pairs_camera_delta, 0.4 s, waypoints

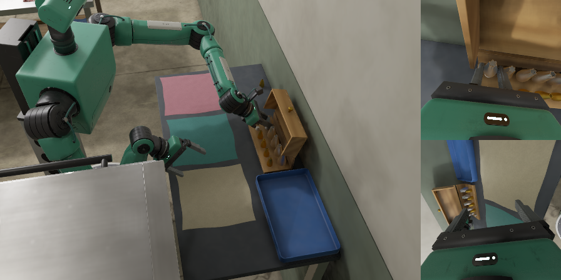R -66 77 1439, 71 36 60, -65 66 38, 110. L 231 -73 1677, 74 34 58, 15 76 -64, 31. Base. Camera 2126, 0 -66 -75

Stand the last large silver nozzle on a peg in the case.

R: position x=+0 y=+0 z=+0 | L: position x=+0 y=+0 z=+3 grip=-5 | base forward=+0 left=+0 turn_left=+0.0
